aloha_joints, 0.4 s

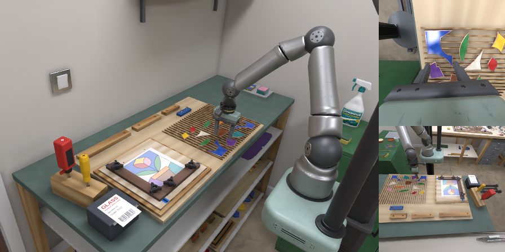R joints 55 33 55 123 -40 44 -71, 451 -73 86, 1 0 -100, 99 11 1, 59. Torso joints 588. Base. Camera -20 928 762, 47 -72 -51, -80 -59 8
[0.967, 0.573, 0.960, 2.140, -0.695, 0.770, -1.241, 0.53, 0.588, 0.000, 0.000, 0.000]

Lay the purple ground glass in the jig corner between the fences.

[1.121, 0.623, 0.978, 2.182, -0.799, 0.750, -1.498, 0.53, 0.588, 0.000, 0.000, 0.000]
